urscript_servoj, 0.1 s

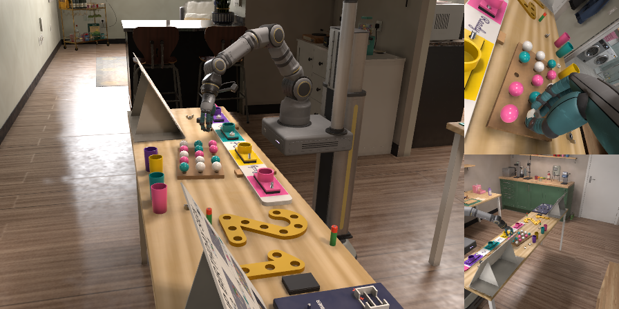R joints -11 28 19 86 16 37 -42, 509 288 91, 0 -1 -100, 54 84 -1, 12, tips 13 25 104, 18 50 106, 3 50 105. Torso joints 429. Base. Camera 850 1777 589, -26 -89 -36, -96 27 2
servoj([-0.1929, 0.4844, 0.3321, 1.5030, 0.2808, 0.6414, -0.7347])
rq_move(216)
set_thumb([0.013, 0.025, 0.104])
set_index([0.018, 0.050, 0.106])
set_middle([0.003, 0.050, 0.105])
set_torso([0.429])
set_base([0.000, 0.000, 0.0000])

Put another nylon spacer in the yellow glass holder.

servoj([-0.2626, 0.5176, 0.4051, 1.4705, 0.2637, 0.6778, -0.7987])
rq_move(255)
set_thumb([0.013, 0.032, 0.102])
set_index([0.018, 0.045, 0.104])
set_middle([0.003, 0.048, 0.104])
set_base([0.000, 0.000, 0.0001])
